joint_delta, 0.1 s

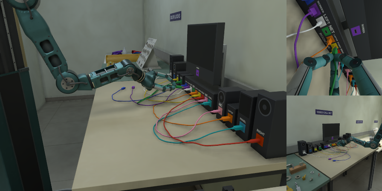R joints -35 13 92 17 -53 50, 576 313 937, 94 21 -28, 34 -74 59, 2, tips 0 -11 154, 7 4 154, -8 4 153. Torso joints 698. Base. Camera 694 -684 1210, -25 92 -30, 97 25 -3

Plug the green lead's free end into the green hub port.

R505544423566505396498t500504498i493497497m501500500 B500500500
